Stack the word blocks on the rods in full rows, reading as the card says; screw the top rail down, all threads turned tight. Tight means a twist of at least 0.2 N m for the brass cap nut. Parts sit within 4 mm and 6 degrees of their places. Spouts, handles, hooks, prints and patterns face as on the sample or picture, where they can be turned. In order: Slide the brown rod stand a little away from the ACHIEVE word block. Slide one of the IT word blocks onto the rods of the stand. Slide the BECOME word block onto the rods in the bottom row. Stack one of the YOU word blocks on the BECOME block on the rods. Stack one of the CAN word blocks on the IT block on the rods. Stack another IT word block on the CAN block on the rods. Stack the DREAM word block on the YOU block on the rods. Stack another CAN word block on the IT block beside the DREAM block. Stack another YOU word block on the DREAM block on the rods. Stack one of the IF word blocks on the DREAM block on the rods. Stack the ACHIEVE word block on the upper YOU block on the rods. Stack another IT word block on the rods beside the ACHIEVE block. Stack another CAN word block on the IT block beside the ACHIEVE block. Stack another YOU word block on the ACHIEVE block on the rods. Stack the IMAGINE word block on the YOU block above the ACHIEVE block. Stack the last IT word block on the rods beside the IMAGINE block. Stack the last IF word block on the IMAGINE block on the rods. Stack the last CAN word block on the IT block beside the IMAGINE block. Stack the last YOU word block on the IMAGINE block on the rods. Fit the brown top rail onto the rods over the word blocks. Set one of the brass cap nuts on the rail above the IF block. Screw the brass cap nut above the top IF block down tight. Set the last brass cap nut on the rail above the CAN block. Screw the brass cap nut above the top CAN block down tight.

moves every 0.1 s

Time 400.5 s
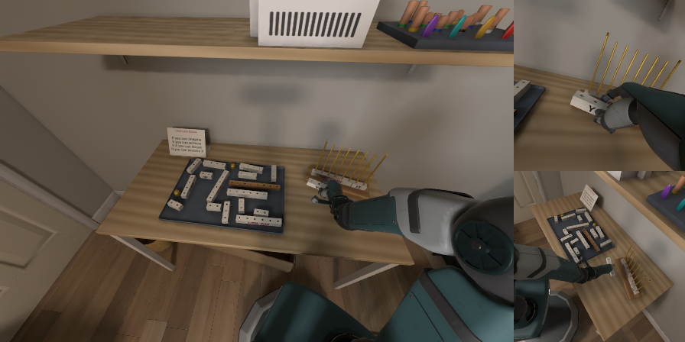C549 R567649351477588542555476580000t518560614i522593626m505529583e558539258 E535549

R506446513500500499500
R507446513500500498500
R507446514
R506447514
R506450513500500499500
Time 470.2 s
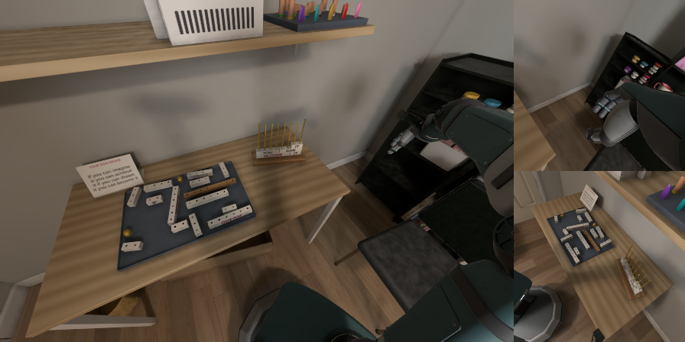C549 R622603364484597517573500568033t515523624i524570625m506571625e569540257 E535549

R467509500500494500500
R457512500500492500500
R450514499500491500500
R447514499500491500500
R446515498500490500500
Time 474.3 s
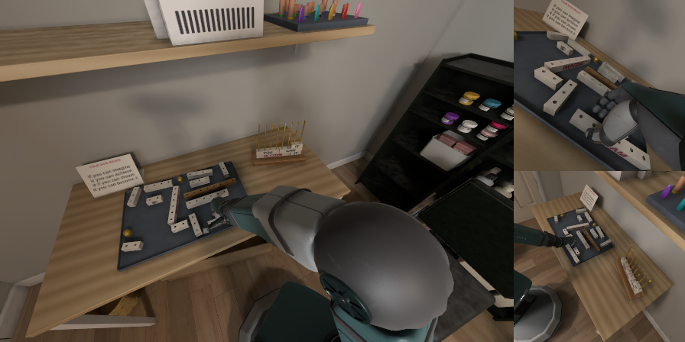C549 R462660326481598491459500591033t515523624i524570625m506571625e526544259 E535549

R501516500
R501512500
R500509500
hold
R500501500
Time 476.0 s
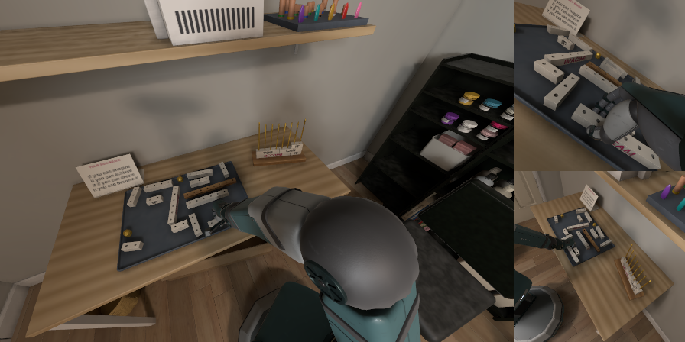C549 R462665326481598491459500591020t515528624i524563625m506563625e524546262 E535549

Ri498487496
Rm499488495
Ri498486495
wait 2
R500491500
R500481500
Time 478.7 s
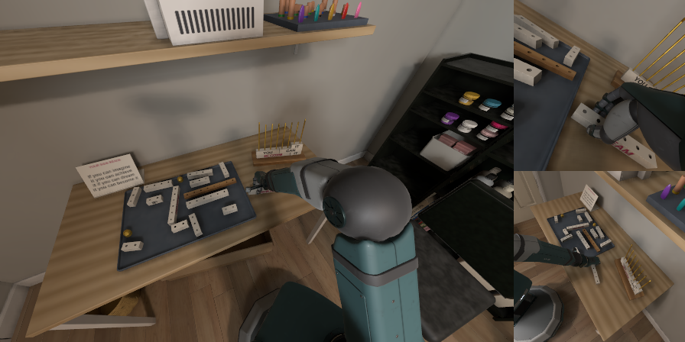C549 R501666365484599498489500599018t515529624i524562625m506563625e536552279 E535549

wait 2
R501500500t501512497i499493498m500494498
R500499500t500499500i500499500m500499500
Rt500498500i500502500m500502500
Rt500497500i500504500m500504500
Rt500495500i500508500m500508500
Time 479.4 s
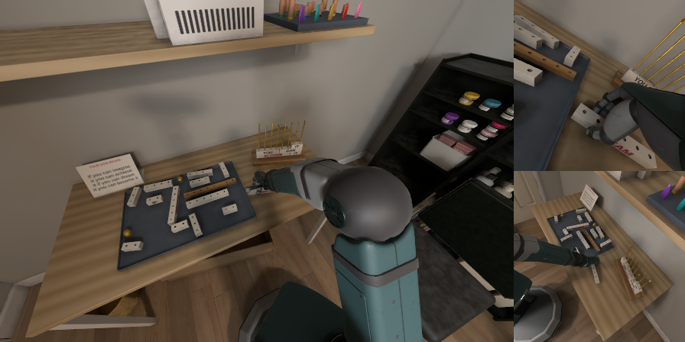C549 R501666365484599498488500599025t515526624i524565625m507566625e536552278 E535549

Rt500495500i500507500
Rt500497500
R501499500
R501493500
R500488500
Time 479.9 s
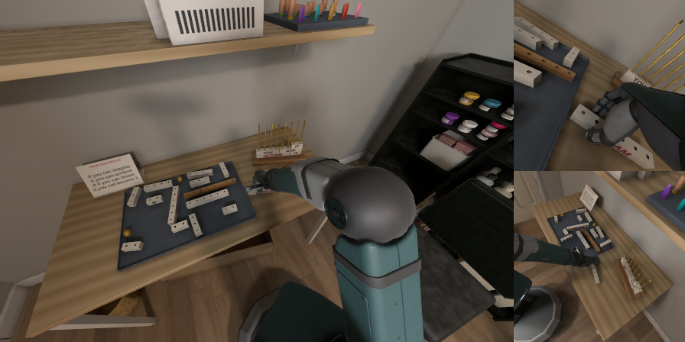C549 R501664365485599498488500599035t515522624i524571625m507571625e536551278 E535549

R500486499
R500489500
R500493500
hold
hold
hold
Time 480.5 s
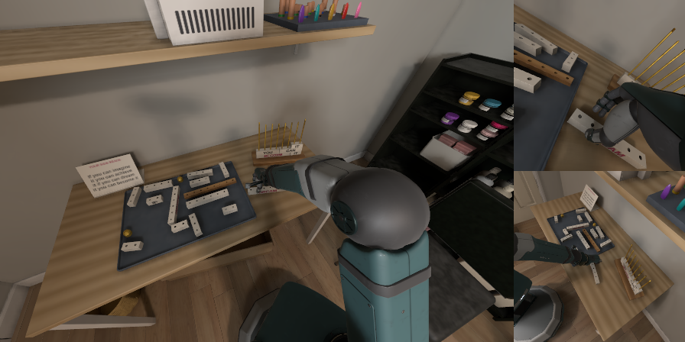C549 R501660365485599498488500599035t515522624i524571625m507572625e537550275 E535549

Rt499510501i497513501m497494501
Rt500513500i496514501m498488495
Rt500514499i497514500m499488495
Rt502516497i499512499m500488494
Rt502516497i500509500m500489494
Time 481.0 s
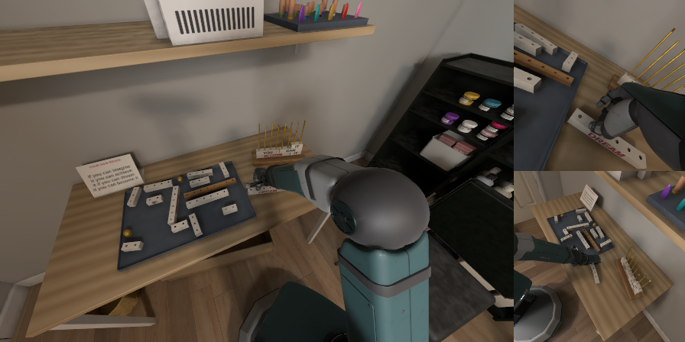C549 R501660365485599498488500599018t515540623i521590626m505556620e537550275 E535549

Ri500506500m500489494
Ri500505500m500489493
Ri500505499m500490492
Ri500504500m501490492
Ri500502500m501491492
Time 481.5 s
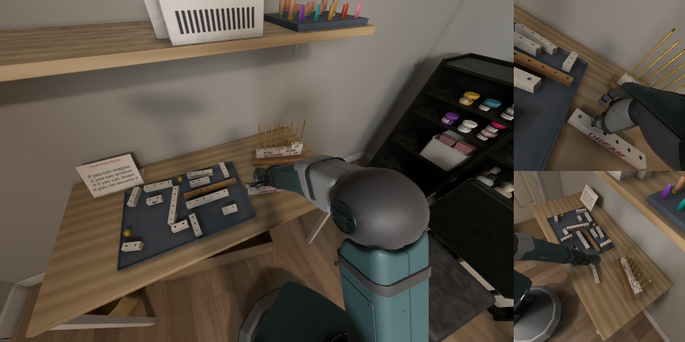C549 R501660365485599498488500599008t517548622i521598625m505543611e537550275 E535549

Rt500501499m500491491
Rm500492491
R501499500m500492491
R503493499501500500500m500493491
R507487497503500501500m500493491
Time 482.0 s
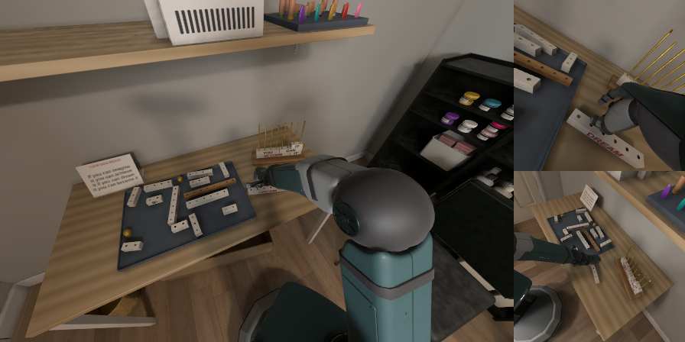C549 R502658364485599499489499599003t518548621i521598626m505533601e538549275 E535549

R515485493508501501500m500493490
R524489489512501501500m500494490
R527496488513501501500m500495491
R525503489512501500500m500497493
R519511492510501500500m501498493
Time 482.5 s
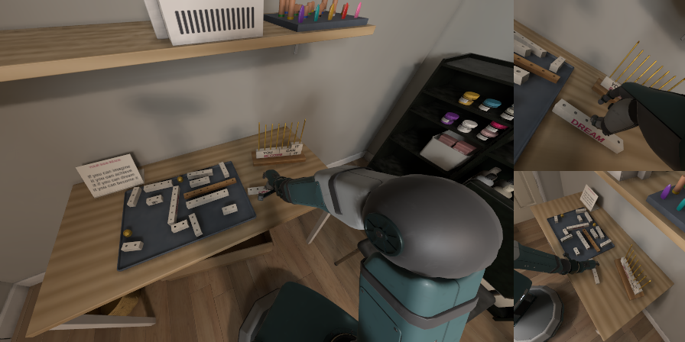C549 R513656360483597519490479597000t518548621i521598626m505528592e542544268 E535549

R514515495507501500500
R507514497m500499494
R503510499m500499494
Rm500499494
R501502500500500500500m500499494
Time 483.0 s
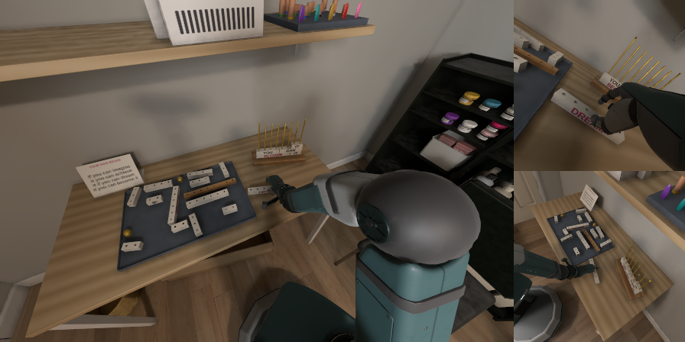C549 R516661359484596524491475596000t519549621i521598626m505529587e542546271 E535549

Rm500499494
Rm500499494
R500501500
R499506501
R498511502500500501500m501499496
R498515502
R499516500
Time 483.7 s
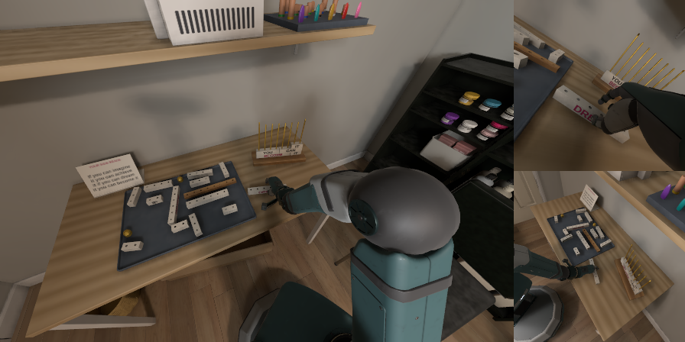C549 R515664360483596524491474596000t518549621i521598626m505529584e542548274 E535549

R500512500
R500508500
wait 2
Rt497501499m500500496
Rt496502499
Rt497505498i500498500m500502499
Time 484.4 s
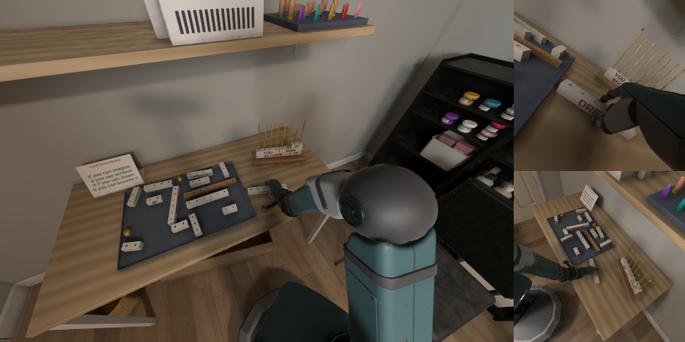C549 R515669360483596524491474596000t518550620i521598626m505529583e541550277 E535549

R500500500t502514492i501492501m500499496
Ri501492501
Rt503513492i500492501m501498495
Rt502513491i500492501
Rt501513491m500499496
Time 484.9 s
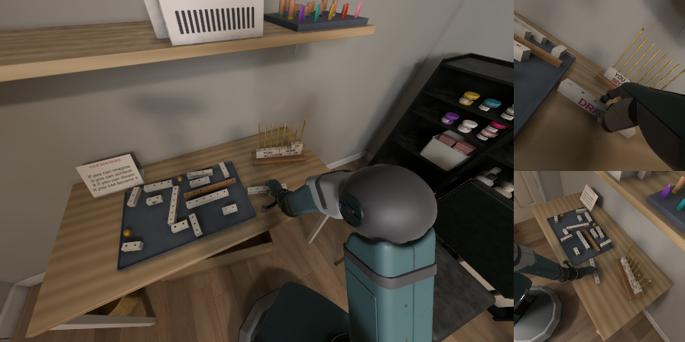C549 R515669360483596524491475596000t521559615i522593626m505530582e541550277 E535549

Rt499511491m500499496
Rt500510493i500491501
Rm500500497
Rt502509494
hold
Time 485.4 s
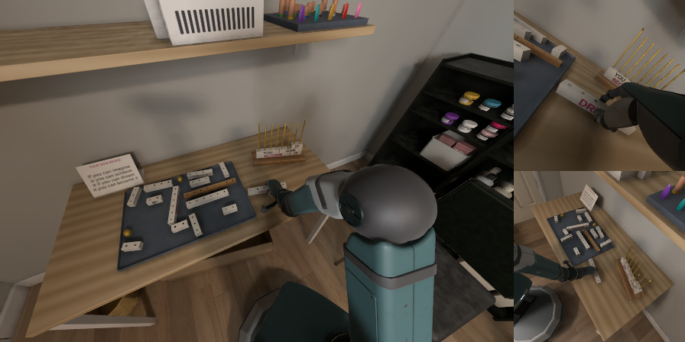C549 R515669360483596524491475596000t520560614i523594626m505530578e541550277 E535549

hold
R500491500
R500481501
R501472505
R502467511500501500500
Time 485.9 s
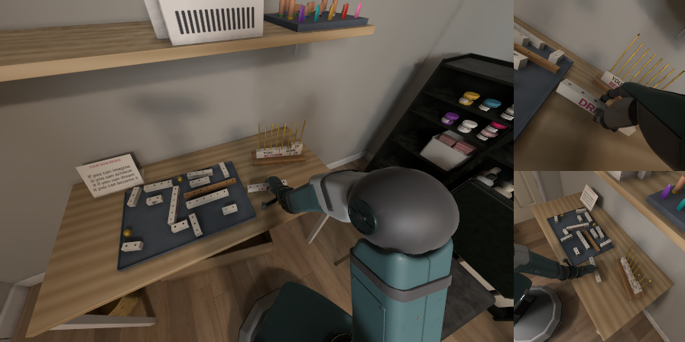C549 R515662361483596524491474596000t520560614i523594626m505530577e542547273 E535549

R503462520
R504458526500501499500
R504456530500502499500
R504455530
R505455530501502500500
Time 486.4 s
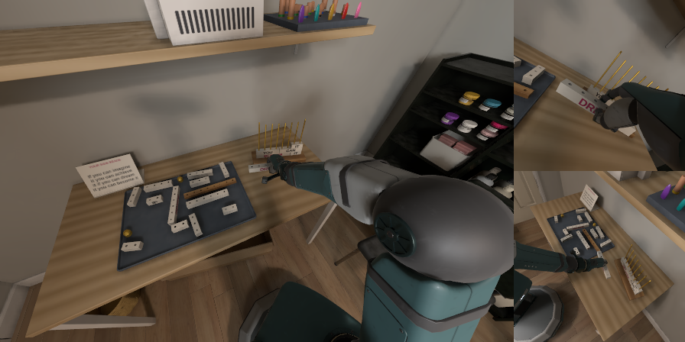C549 R517641373485596524494475597000t520560614i523594626m505530577e545543266 E535549

R505455530
R506456531501502499500
R505456530
R505456530
R506456530500502500500
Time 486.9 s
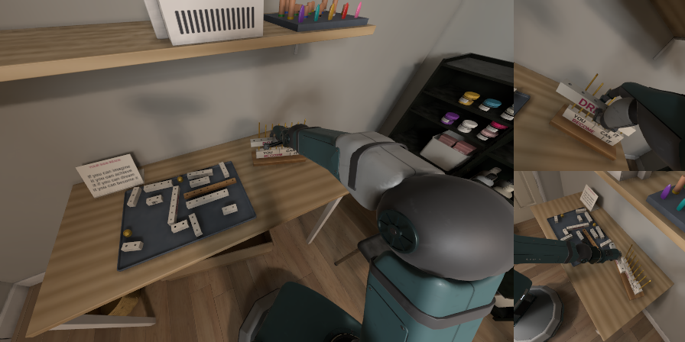C549 R520618389486596525496474597000t520560614i523594626m505530577e546543268 E535549

R507458532500502500500
R507462532
R506470531501501499500
R506479529
R506494527501501500500
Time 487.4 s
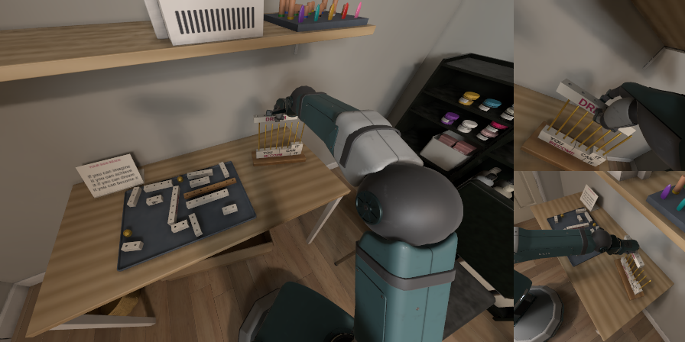C549 R523600405488596525498475597000t520560614i523594626m505530577e546550278 E535549

R506507523501501500500
R504513516501501500500
R502513508
R501508502
R500505500
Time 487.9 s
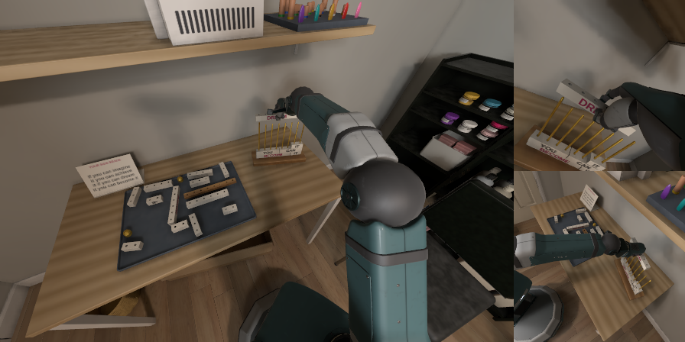C549 R525605413488596526499474597000t520560614i523594626m505530577e546555284 E535549

hold
hold
hold
hold
R501500500501499499500
R501500501502498497500
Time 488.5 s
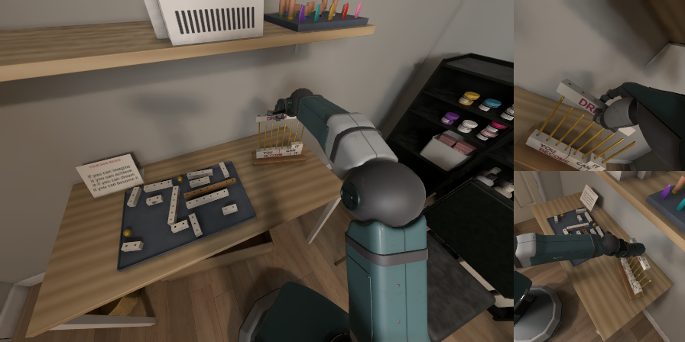C549 R525606413489596526498473596000t520560614i523594626m505530577e546555284 E535549

R501500502502497496500
R500500502502497497500
R500500502501498498500
R500500500
R500502500
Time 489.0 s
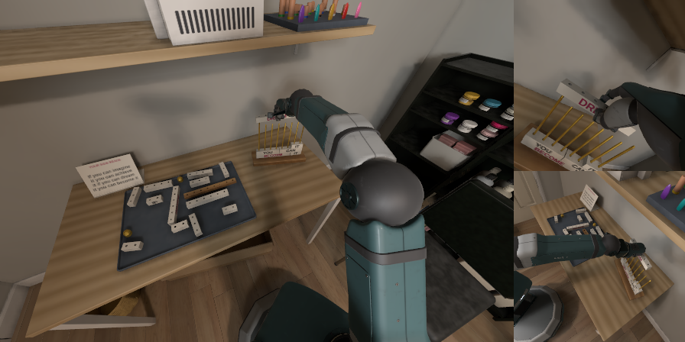C549 R525606414492596528494472596000t520560614i523594626m505530577e546555284 E535549

R500504500
R500505500
R501505500
R501505499
R501505499
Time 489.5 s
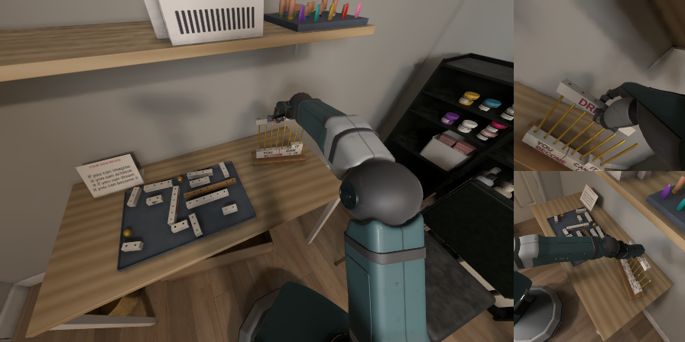C549 R525609414492596528494472596000t520560614i523594626m505530577e546555285 E535549

R500504500
R500505500
R500505500
R500505500
R500505500
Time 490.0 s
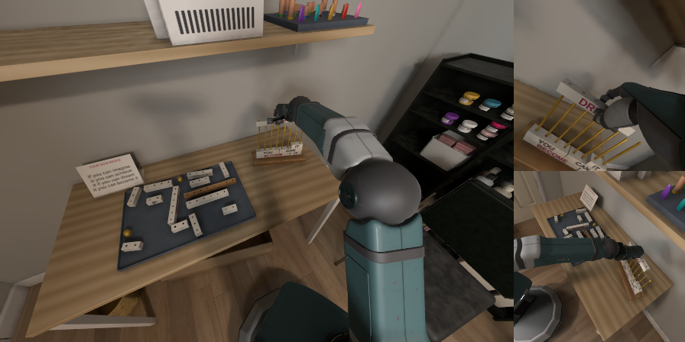C549 R525611414492596528494472596000t520560614i523594626m505530577e546556285 E535549

R500505499
R500505499
R500505500500500500500
R500506500
R500506500
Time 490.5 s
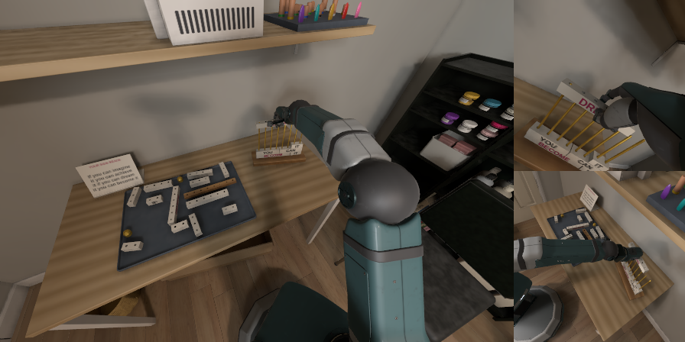C549 R525614414492596528494472596000t520560614i523594626m505530577e546556285 E535549

R500504499
R500503500
R500503500
R500503500
hold
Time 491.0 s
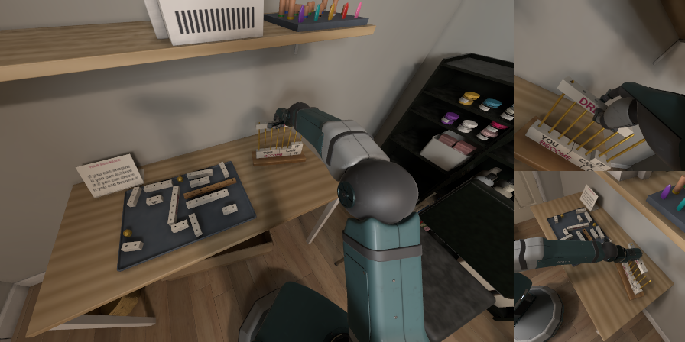C549 R525616414492596528494472596000t520560614i523594626m505530577e546556286 E535549

hold
hold
R500505499
R500511499
R500517500
R500522500
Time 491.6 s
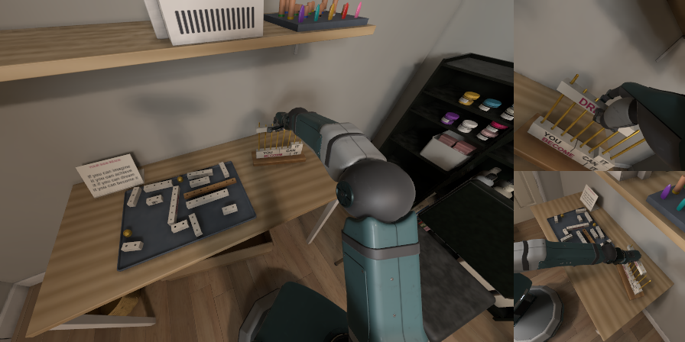C549 R525621414492596528494472596000t520561613i523594626m505530577e545557287 E535549

R499527500
R499529500
R499530499
R499530500
R499531500
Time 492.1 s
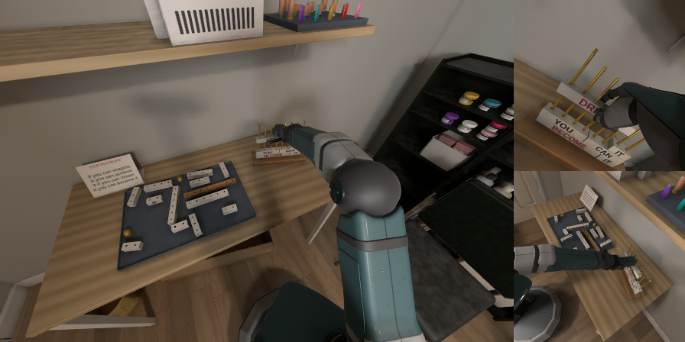C549 R525637414492596528494472596000t520561613i523594626m505530577e545561290 E535549

R499530500
R500526499
R500523499
R500518500
R499514500
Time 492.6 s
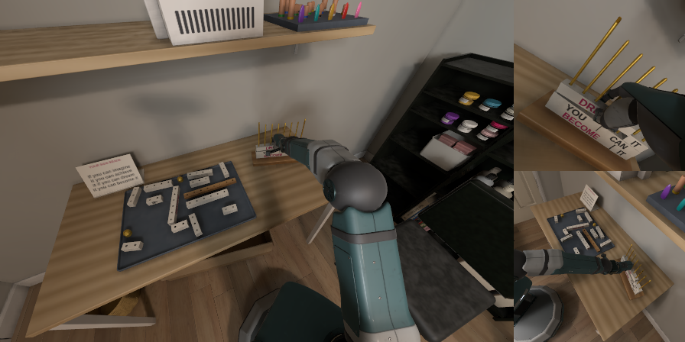C549 R525649414492596528494472596000t520561613i523594626m505530577e544566294 E535549

R499509500
R500506500
R500503500
hold
hold
Rt493487507i500504500m500501498
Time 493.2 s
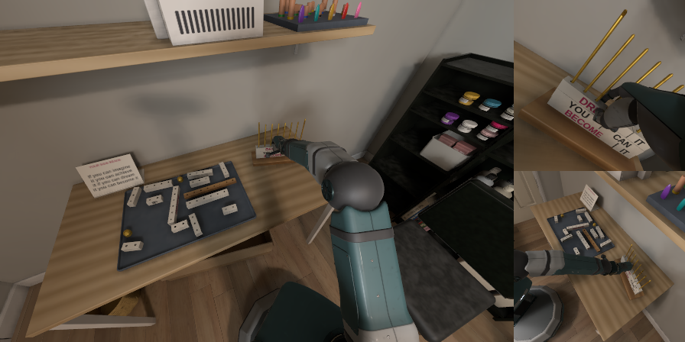C549 R525651414492596528494472596000t521561613i523594626m505530577e544567295 E535549

Ri501508499
Rt493487506i501508498
R500501500t493488505i501508498m500501498
Rt499498501i500508498
Rt501499500i499508497m501501498
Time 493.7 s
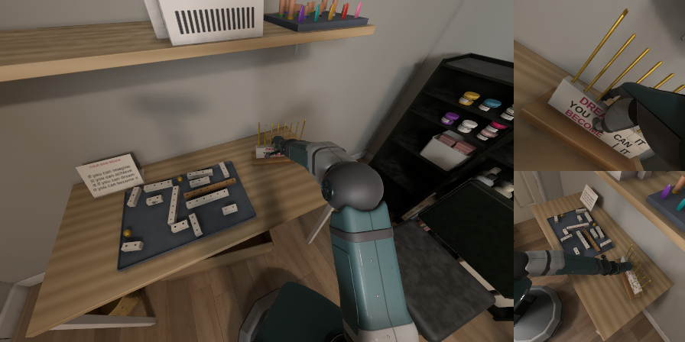C549 R525652414492596528494472596008t514546622i524607624m505531575e544567295 E535549

Rt502500500i499507497m501501498
Rt501502499i499503499
Rt501504499m501501498
Ri500503499m501501498
Rt500503499i500504498m500501498
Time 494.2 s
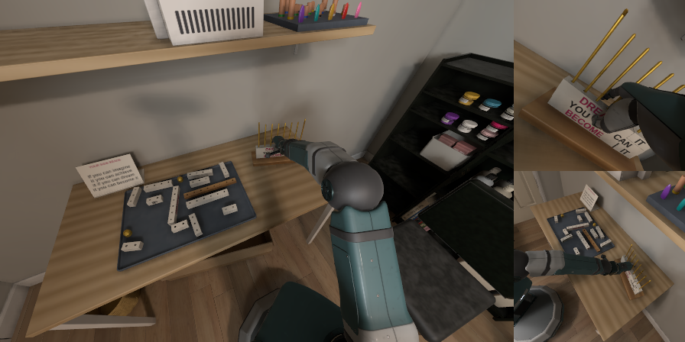C549 R525651414492596528494472596007t518550620i522612622m505532574e544567295 E535549

Rt500501499m500501497
R500498500t500499500
R500493500i500503498m500501497
R500486500m500501498
R500477499t500499500m500501498
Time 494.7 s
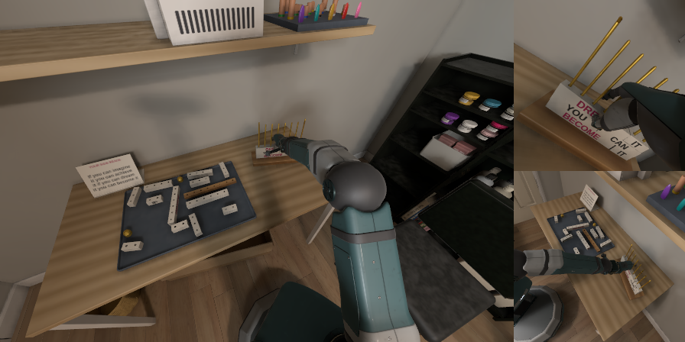C549 R525648414492596528494472596009t517550620i522612621m505534570e544566294 E535549

R500468500t499498500m500502498
R500459500t499498501
R501455500m500502499
R501453499t500498501m500502499
R500454500t500498501m500502499
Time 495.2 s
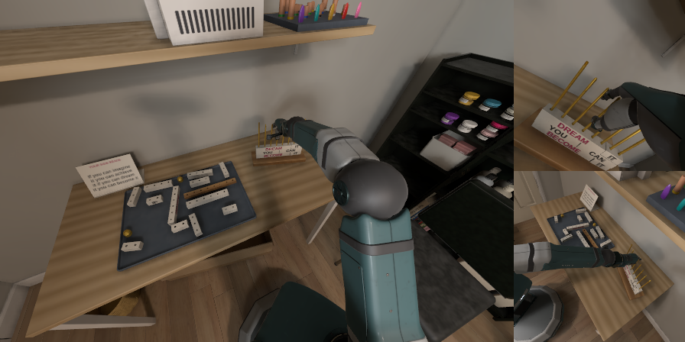C549 R525628414492596528494472596012t517547621i522612622m505537567e545559288 E535549

R500462500t500497501i500503498m500501498
R500473500m500501498
R500485500t499497501m500501498
R500495500m500502499
Rm500502499
